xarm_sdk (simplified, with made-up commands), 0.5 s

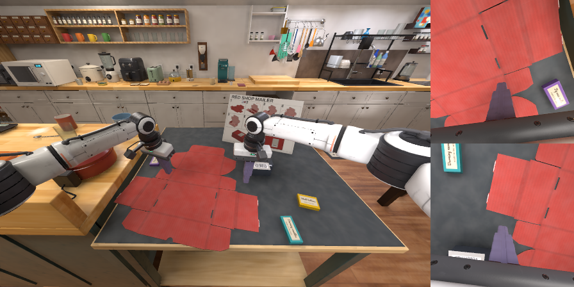R 569 -129 59, 0 2 -100, 10 99 2, 0. L 616 207 62, 17 -9 -98, 41 91 -1, 0. Base. Head 0 34. Camera 159 0 520, 82 0 -57, 0 -100 0
right.set_servo_cartesian([568.9, -129.4, 58.6, 178.8, -0.1, 174.0])
right.set_gripper_position(0)
left.set_servo_cartesian([616.3, 206.7, 61.9, -179.2, 11.4, 156.1])
left.set_gripper_position(0)
base.move(0.0, 0.0, 0.0)
head.move(-0.1, 34.4)

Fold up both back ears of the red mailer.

right.set_servo_cartesian([574.5, -112.3, 58.3, 179.9, -0.1, 168.2])
left.set_servo_cartesian([656.0, 292.6, 62.6, -180.0, 10.3, 168.5])
base.move(0.0, 0.1, 0.0)
